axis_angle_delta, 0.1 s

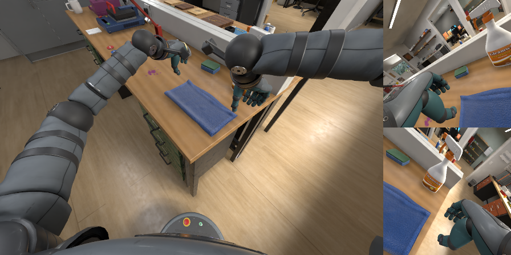R 472 -113 142, 0 0 -100, 73 -69 -1, 44, tips 15 17 125, 21 76 125, 4 76 125, -12 76 122, -27 79 109. L 659 111 146, 32 -10 -94, -90 29 -34, 44, tips 15 -17 124, 21 -76 125, 4 -76 125, -13 -77 121, -28 -78 109. Camera 129 9 462, 58 7 -81, 11 -99 0

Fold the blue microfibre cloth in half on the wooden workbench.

done
